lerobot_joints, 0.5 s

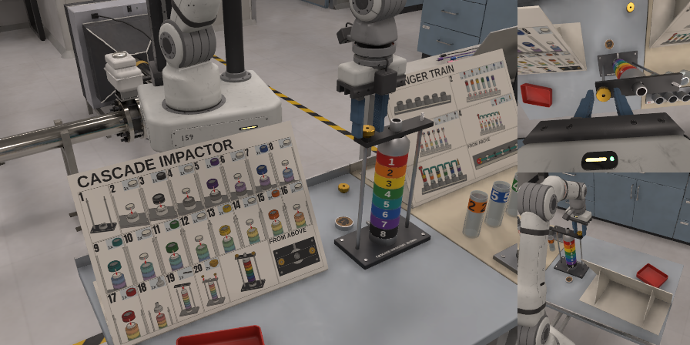R joints -24 28 94 0 58 -168, 568 226 286, 1 1 -100, -20 98 1, 37. Torso joints 543. Base. Camera 1304 -193 683, -83 24 -51, 30 95 -3
{"j1.pos": -23.9, "j2.pos": 27.6, "j3.pos": 93.9, "j4.pos": 0.3, "j5.pos": 58.1, "j6.pos": -167.7, "grip.pos": 33, "t1.pos": 542.5, "forward.pos": 0.0, "left.pos": 0.0, "turn_left.pos": 0.0}

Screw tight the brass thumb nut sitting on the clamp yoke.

{"j1.pos": -23.8, "j2.pos": 27.6, "j3.pos": 94.0, "j4.pos": 0.3, "j5.pos": 57.9, "j6.pos": -167.3, "grip.pos": 0, "t1.pos": 542.5, "forward.pos": -0.1, "left.pos": 0.0, "turn_left.pos": 0.0}
